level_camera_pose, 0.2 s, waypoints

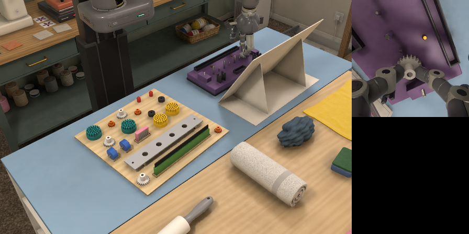R 268 870 1505, -1 100 6, -18 -6 98, 13, tips 0 -20 175, 30 95 177, 0 16 178, -30 95 177. Base. Camera 1808, -3 64 77, 100 4 0
R567718626499600506482494598013t500500500i500500500m500500500r500500500 B500500500

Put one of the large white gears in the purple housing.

R567720626499600506482494598000t500506498m500490496
